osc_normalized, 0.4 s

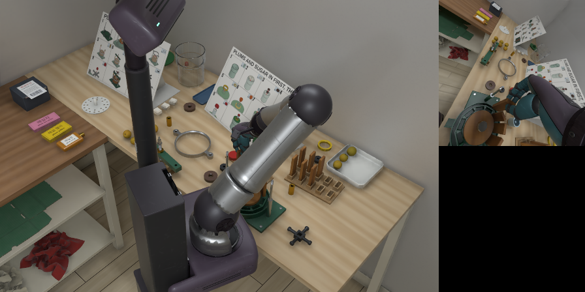R 311 341 213, -2 -2 -100, -12 99 -2, 6, tips 14 36 125, 21 58 125, 3 57 124, -10 40 66, -22 39 59. Base. Camera -295 -740 1391, 32 66 -68, 90 -43 1

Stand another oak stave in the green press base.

[-0.004, -0.001, -0.306, 0.000, 0.000, 0.000, 1.00, 0.000, 0.000, 0.000, 0.000, 0.000, 0.000, 0.000, 0.000, 0.000, 0.000, 0.000, 0.000, 0.000, 0.000, 0.000, 0.000, 0.000, 0.000]
